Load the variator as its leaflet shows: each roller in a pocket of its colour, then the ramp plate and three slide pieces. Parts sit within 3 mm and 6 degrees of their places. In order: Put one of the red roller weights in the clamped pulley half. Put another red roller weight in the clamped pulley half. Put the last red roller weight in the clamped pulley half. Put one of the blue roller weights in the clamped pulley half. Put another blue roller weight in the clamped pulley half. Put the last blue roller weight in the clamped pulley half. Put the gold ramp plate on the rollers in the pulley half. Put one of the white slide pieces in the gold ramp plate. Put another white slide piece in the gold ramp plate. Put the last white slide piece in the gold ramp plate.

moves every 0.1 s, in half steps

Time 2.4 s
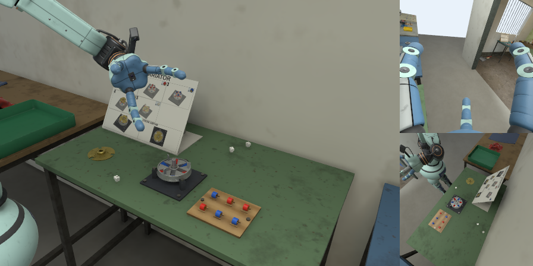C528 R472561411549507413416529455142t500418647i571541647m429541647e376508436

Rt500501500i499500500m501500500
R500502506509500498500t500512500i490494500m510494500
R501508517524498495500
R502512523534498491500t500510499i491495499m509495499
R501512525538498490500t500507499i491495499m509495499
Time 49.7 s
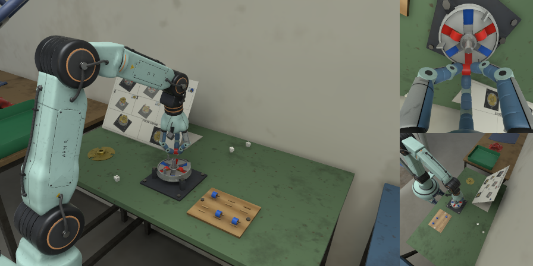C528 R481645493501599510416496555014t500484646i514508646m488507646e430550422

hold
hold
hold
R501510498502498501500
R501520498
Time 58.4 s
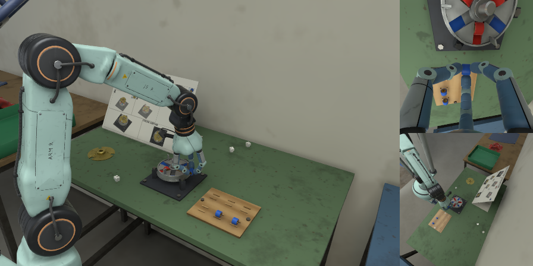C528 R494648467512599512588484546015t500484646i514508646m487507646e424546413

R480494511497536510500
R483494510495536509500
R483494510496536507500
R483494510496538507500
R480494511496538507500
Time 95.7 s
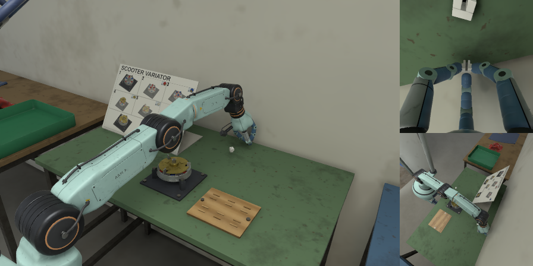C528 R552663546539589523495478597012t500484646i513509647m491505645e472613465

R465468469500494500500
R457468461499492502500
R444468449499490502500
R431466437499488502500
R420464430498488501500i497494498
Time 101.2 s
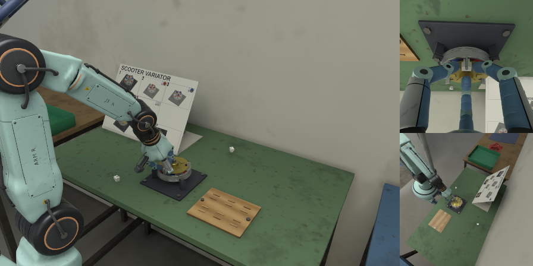C528 R474651475522590538448478583021t500479646i516510646m485508645e411544400

R498482499t500497501i504502501m494503502
R489464501500502500500t500496501m494504502
R460468503499508502500
R429484507499512502500t500499500
R410502510499514502500
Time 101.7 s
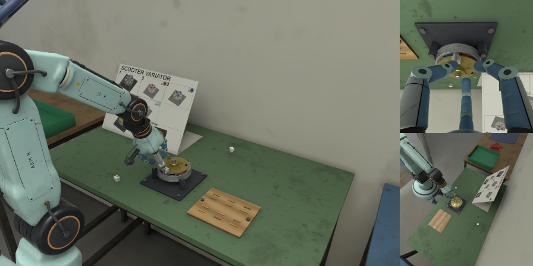C528 R466646475524590536453478585030t500476647i520512647m480512647e408544391

R399512511499516502500
R399522511499518502500
R399528511499518502500
R404534515499516504500
R415536515499514504500
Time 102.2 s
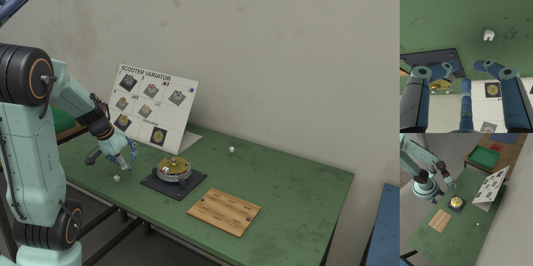C528 R439651478529590532466479592030t500476646i520512647m480512647e421545387

R436540513499512502500
R457540511499510502500
R479526507
hold
hold
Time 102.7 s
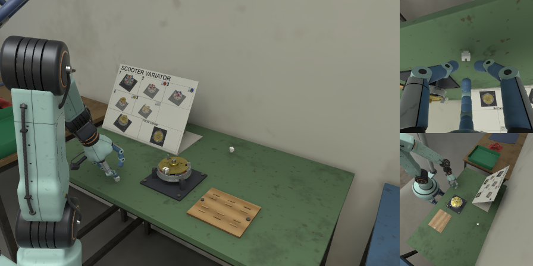C528 R429658481531591529473479594030t500476646i520512647m480512647e425545398

hold
R503510503
R507520506
R509524507
R509524507
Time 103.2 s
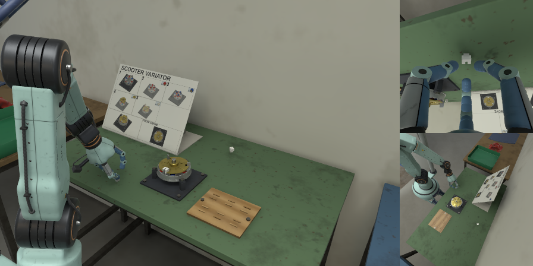C528 R430662482530591529473479594030t500476646i520512647m480512647e424545401

R507520506
R505516505
R503510503
R503506503
hold
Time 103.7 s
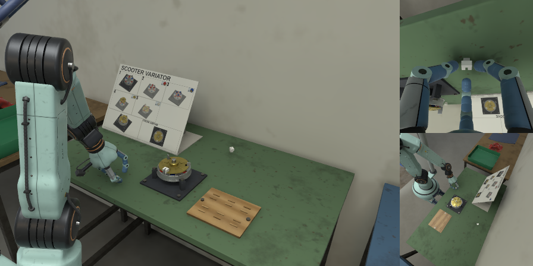C528 R432666483530591529473479594030t500476646i520512647m480512647e423545406

hold
Rt500506500i496497500m505497500
Rt500510500
Rt500505500i495497500m505497500
Rt500505500i495497500m505497500
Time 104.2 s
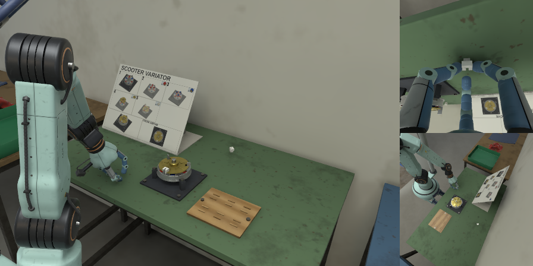C528 R432666483530591529473479594019t500483647i516510647m485509647e423545406

Rt500502499i497498498m503498498
Rt500504498i496497497m503498497
Rt500505498i495496497m504498498
hold
hold
hold
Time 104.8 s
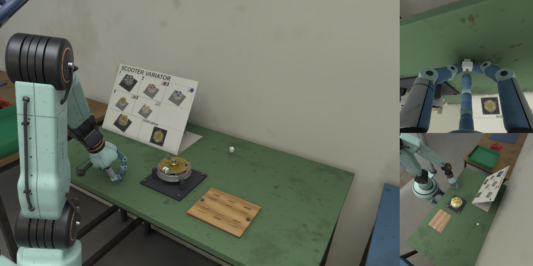C528 R432666483530591529473479594013t500485646i515510646m490506645e423545406

hold
R502484499500502500500i497494498
R506468500500504500500
R525454499499514502500
R550450500497524503500
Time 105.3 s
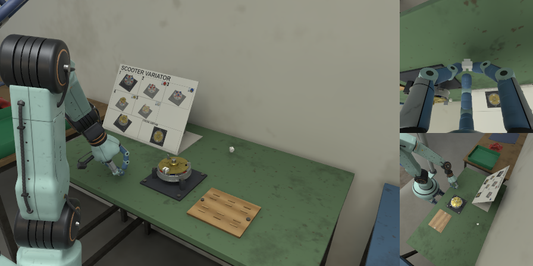C528 R436658483532591527480479596013t500485647i515510647m491506645e423545401

R568448503497530503500
R579448501498532501500
R585452501499534502500
R591456501500536500500
R593462501498534499500
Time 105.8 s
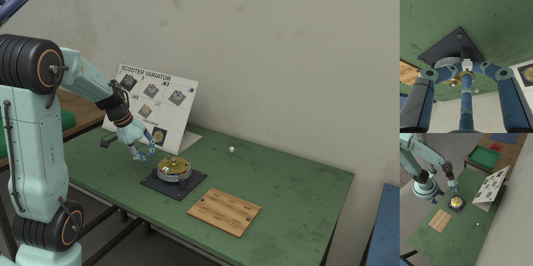C528 R459645483535592515511480597013t500485647i515509647m491506645e420544399

R593468501499534498500
R595474502499534496500
R597482502499534496500
R595496502499534496500
R585510501500530494500
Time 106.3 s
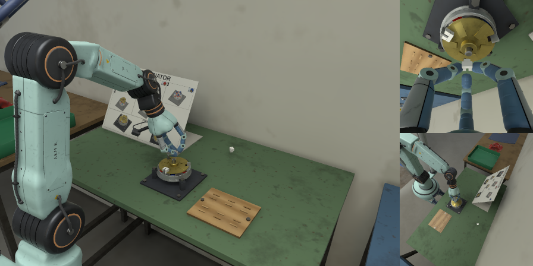C528 R484641483539592502541480589013t500485647i515509647m491506645e421546410

R566520500500526494500
R544524500500518494500
R523516500501510496500
hold
R500502500
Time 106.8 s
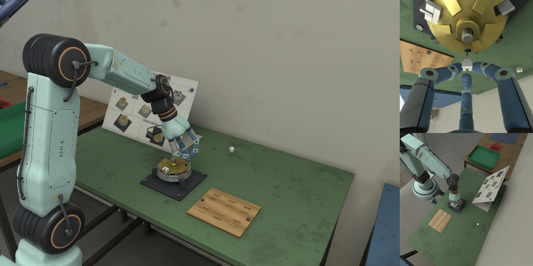C528 R492644483542591498550479584013t500485647i515509647m491506645e426548418

hold
hold
hold
R499504502
R499510502501498502500
R499512502
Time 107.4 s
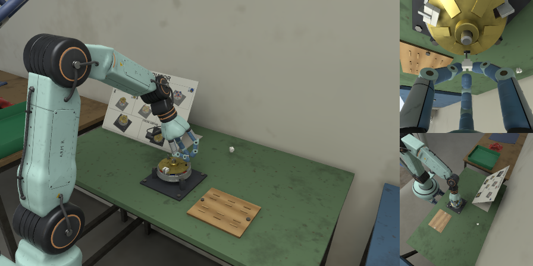C528 R492646483541591499550479584013t500485647i515509647m491506645e426548418

R500510500501500502500
R500508500
R500508500
R500510500
R500512500
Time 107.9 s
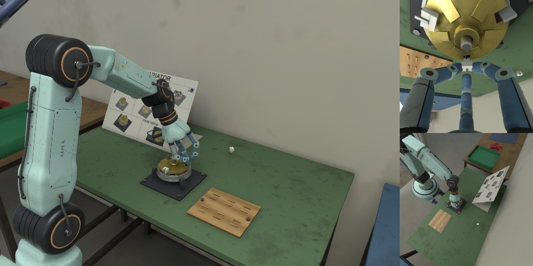C528 R492648483540592499550479584013t500485647i515509647m491506645e427548419

R502512501
R502512501
R500512500
R499510502
hold
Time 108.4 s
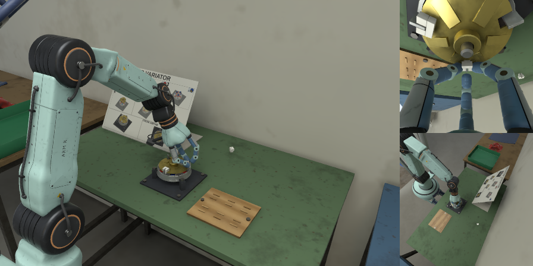C528 R492651483540592499550479584013t500485647i515509647m491506645e428549420

hold
hold
R500502500t500502499i498497499
Rt500501500i499500500
Rt500498500i502501500m498501500
Rt500495500i504502500m496502500
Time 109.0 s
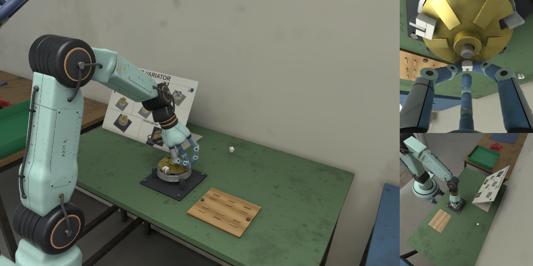C528 R492651483540592499550479584014t500485647i516510647m490506645e428549420

hold
hold
Rt500496501
Ri502500500
hold
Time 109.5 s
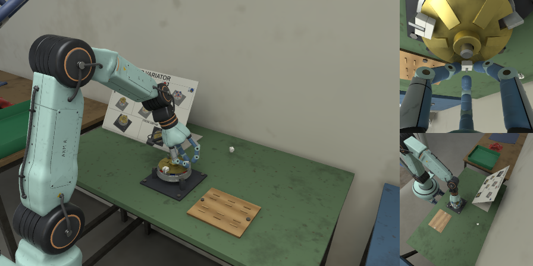C528 R492651483540592499550479584021t500482646i519512646m487508645e428549420

Rt500496502
R500500500i502500500
Rt500495502
Ri500501500
hold
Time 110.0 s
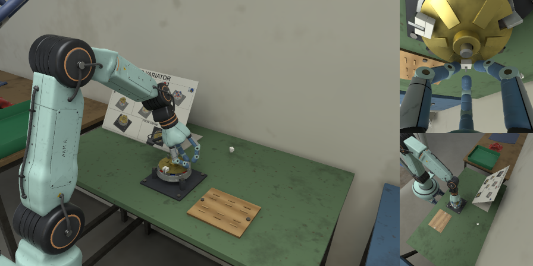C528 R492651483540592499550479584022t500480646i520512646m487508645e428549420

hold
hold
R500482500502498499500t500492501i502501500m495503501
R502466501507496498500m494503501
R508464508519492497500t500497500i500499500m494503501
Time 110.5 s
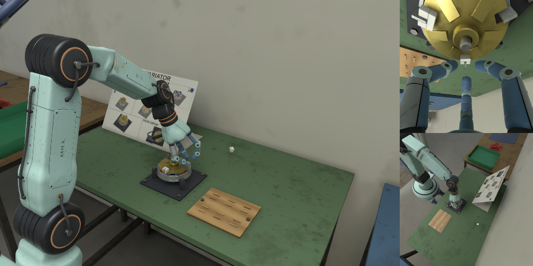C528 R493647484541591502548476584030t500474647i521513646m483510645e426548418

R515474519530490498500t500502499m497502501
R522486527534486497500t500503499m498501501
R529494537535484495500
R536502548535484495500
R546510559532482497500t500501500
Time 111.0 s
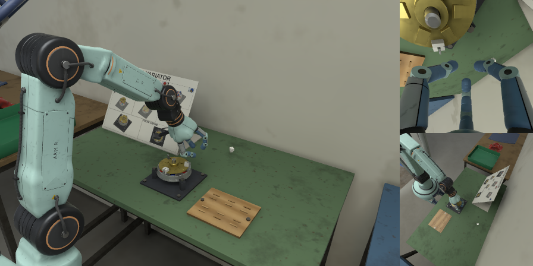C528 R499644493541585534537451579031t500476646i520512646m480512647e424547415

R555518570520484495500
R563524580508486492500
R561530586500486494500
R559532585494486492500
R556532580484490489500
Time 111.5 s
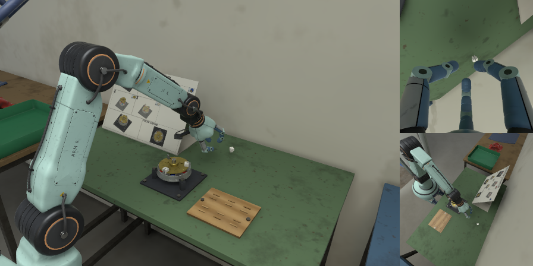C528 R515650515539580545524444580030t500477646i520512646m480512647e440555431

R552532575475496485500
R544528564470500481500
R537524554469502479500
R533522545471504477500
R528520539473504478500
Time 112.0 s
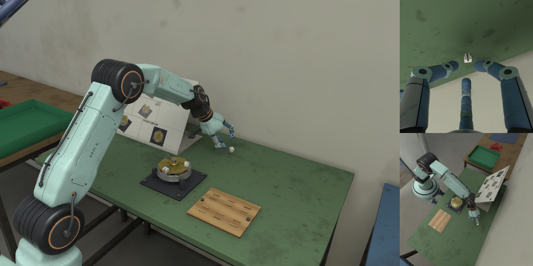C528 R527658531552582523515464592030t500477646i520512646m480512647e449570450

R516510523483504485500
R506504508
hold
hold
R508510502
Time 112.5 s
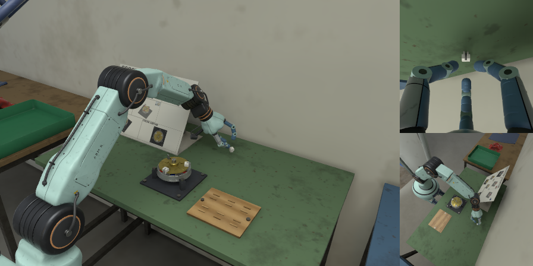C528 R529659533558580517515470594030t500477646i520512646m480512647e450575455

R516518502
R518522503
R516522502
R513520504
R512516503
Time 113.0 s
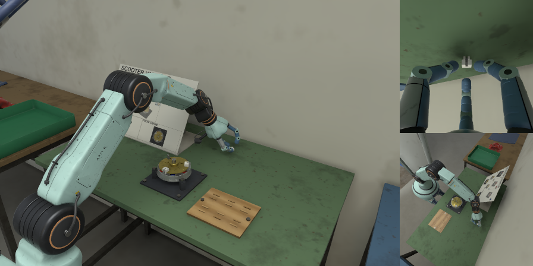C528 R534665534558580517515470594030t500477646i520512646m480512647e453579457

R508512502
R506506502
hold
hold
R500500500t500505500i496497500m504498500
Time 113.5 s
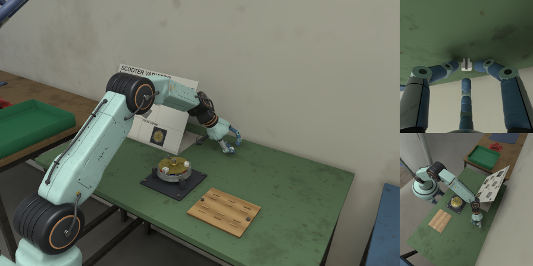C528 R535666535558580517515470594030t500477646i520511646m480512647e454580458

Ri492495500
Rt500505500i496498500m504498500
Rt500505500i496498500m504497500
Rt500499500i500501500m504497500
Rt500501499i498498499m501499499
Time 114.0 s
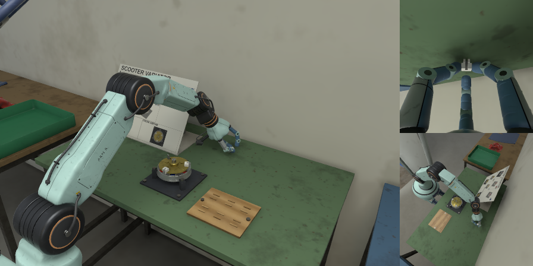C528 R535666535558580517515470594019t500482647i515510647m486508647e454580458

Rt500503498i495496497m503499498
Ri496497498
Rm502499499
hold
hold
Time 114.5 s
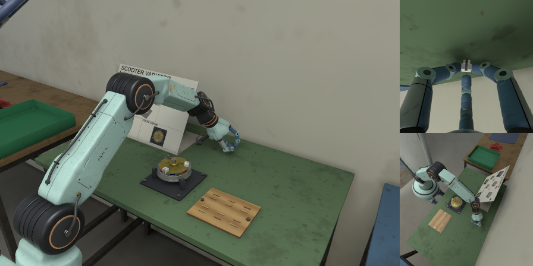C528 R535666535558580517515470594015t500483646i513509646m488507645e454580458

R499484496499504502500i497496499
R495468488501510504500
R483462472502520507500
R471466456501530511500
R464468452501534513500
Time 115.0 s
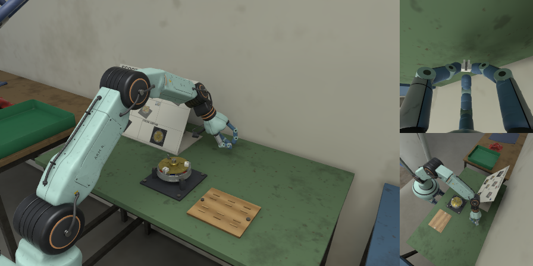C528 R530658527555583508533470590015t500483646i513509647m488507645e451576455

R458472451499536512500
R453476453499536510500
R448478454500536508500
R448478456498538508500
R447480458496538505500
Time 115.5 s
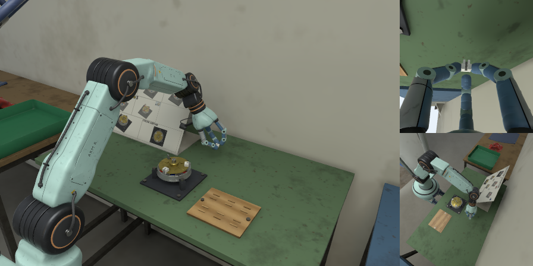C528 R517651514548587490563474573015t500483646i513509647m488507645e445568450

R444482461496536505500
R442482461497538503500
R440482462495538503500
R439484464496538501500
R436486469494538498500
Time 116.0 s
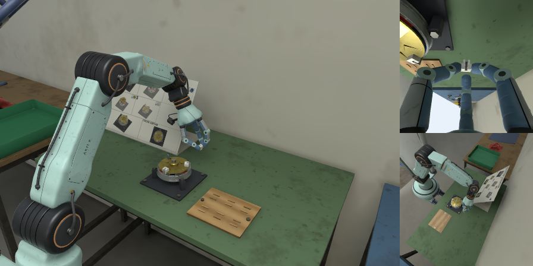C528 R501646504541587473584476548015t500483646i513509647m488507645e440564447

R435486471494538498500
R435488473494538498500i498495498
R434490475493538496500
R433494479491536493500
R433498481491534493500
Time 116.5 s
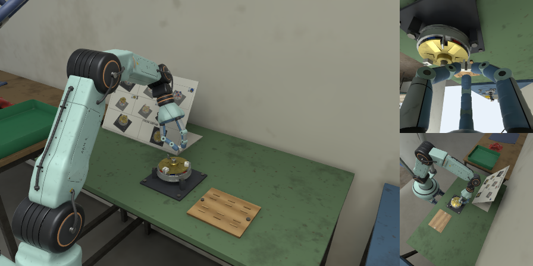C528 R483643496533583455594473519015t500482646i514508646m488507645e435562447

R440504485491532493500
R451508488493526494500
R473506494495514496500
R490502497498506499500
hold
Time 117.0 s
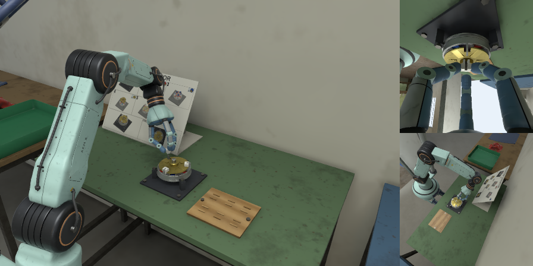C528 R474644494529580447595469505015t500482646i514508646m488507645e433563449

hold
R501506502498500501500
R503512503495498503500
R504512501
R502508499
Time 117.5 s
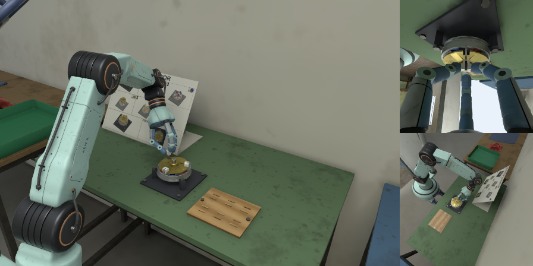C528 R475646494528579446595471507015t500482646i514508646m488507645e434564450

R500508500
R500510500
R500510500
R500510500
R500512500
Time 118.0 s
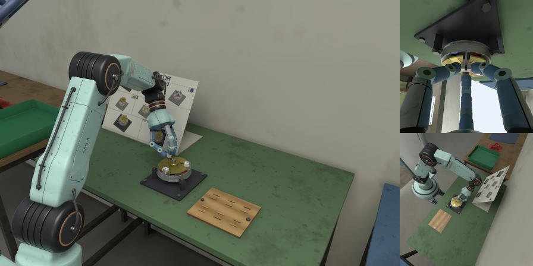C528 R475649494528579446595471507015t500482646i514508646m488507645e434565451

R500512500
R500510500
R500508500
hold
hold
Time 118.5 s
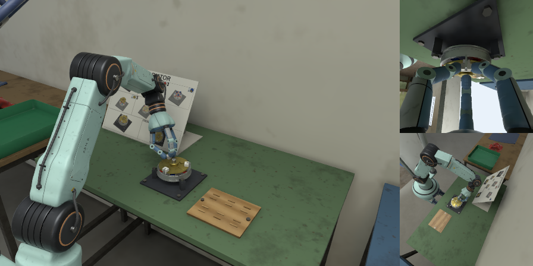C528 R475651494528579446595471507015t500483646i514508646m488507645e435566452

hold
Rt500502500i498497499
Rt500501500i499499500
Rt500499500i501501500m499501500
Rt500497500i502501500m497501500
hold
Rm498501500
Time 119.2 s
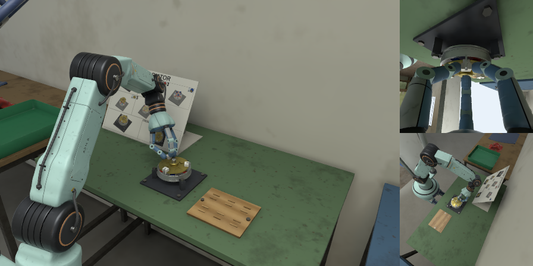C528 R475651494528579446595471507018t500482646i515510647m486507645e435566452

hold
Rt500498500
Rt500497500
hold
R500500500t500497501i501500500
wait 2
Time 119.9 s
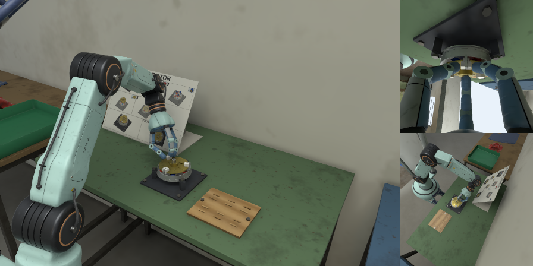C528 R475651494528579446595471507021t500480645i516510647m485508645e435565452

R500482500
R499464498504500499500t500491502i507504500m494504501
R496458486518498501500t500481501i518510500m482511502
R492460475529496502500t500472500i527515500m472516502
R491462466535496502500i523513500m476514501
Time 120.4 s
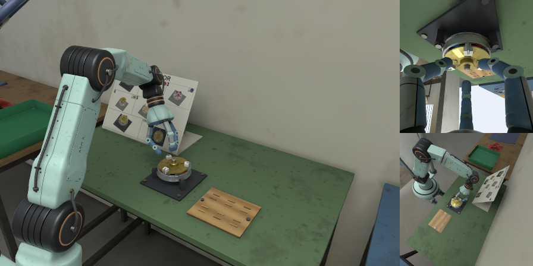C528 R474643492528585456595471505057t500460647i531518647m470517647e432558441

R489468464535496502500t500487499
R488472461535494502500m493504499
R487474459535494502500
R487476457532496503500
R487478459532496503500
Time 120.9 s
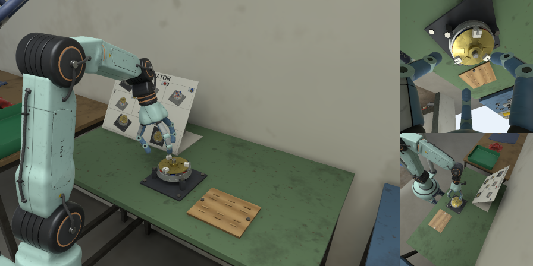C528 R471636482528595487596472500088t500448646i545526647m455526646e423546413

R487478459535496502500
R487478457535494502500
R488478455533494501500
R487478457533496501500
R487478459533496501500
